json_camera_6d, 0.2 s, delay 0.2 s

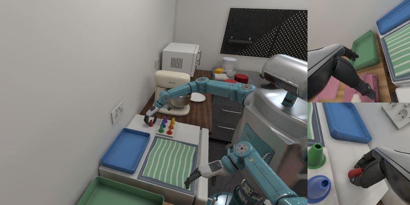R -19 152 1209, -2 86 52, -92 18 -34, 22, tips 15 28 124, 21 65 125, 4 65 125. L 192 332 671, -19 85 49, 97 10 20, 96, tips 15 12 123, 21 -106 124, 4 -106 125. Base. Camera 776, 2 -86 -51
{"right": {"position": [-0.019, 0.152, 1.209], "rotation": [0.380, 0.483, -0.789, -0.925, 0.180, -0.336], "gripper": 0.022, "thumb": [0.015, 0.028, 0.124], "index": [0.021, 0.065, 0.125], "middle": [0.004, 0.065, 0.125]}, "left": {"position": [0.192, 0.332, 0.671], "rotation": [-0.123, -0.512, 0.850, 0.974, 0.100, 0.202], "gripper": 0.096, "thumb": [0.015, 0.012, 0.123], "index": [0.021, -0.106, 0.124], "middle": [0.004, -0.106, 0.125]}, "base": [0.000, 0.000, 0.000]}

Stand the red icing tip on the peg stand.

{"right": {"position": [-0.018, 0.122, 1.191], "rotation": [0.380, 0.483, -0.789, -0.925, 0.180, -0.335], "gripper": 0.007, "thumb": [0.016, 0.036, 0.122], "index": [0.021, 0.060, 0.124], "middle": [0.004, 0.063, 0.124]}, "left": {"position": [0.192, 0.332, 0.671], "rotation": [-0.123, -0.512, 0.850, 0.974, 0.100, 0.202], "gripper": 0.096, "thumb": [0.015, 0.012, 0.123], "index": [0.021, -0.106, 0.124], "middle": [0.004, -0.106, 0.125]}, "base": [0.000, 0.000, 0.000]}
